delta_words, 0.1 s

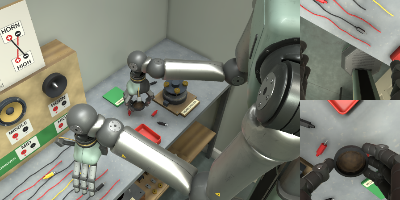R -35 920 860, 0 100 1, -99 1 -14, 51, tips 0 -34 145, 23 28 146, 0 35 147, -23 28 146. L -160 800 477, 0 100 0, 25 0 97, 126, tips 0 76 145, 23 -74 147, 0 -74 147, -23 -74 147. Base. Camera 1001, 1 72 69, 100 -1 0

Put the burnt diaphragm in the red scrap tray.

R right 1 near 39 tipnear 1 ccw 9 close 15t500508498i500499500m500489498r500499500 L right 0 tipaway 0 B500500500
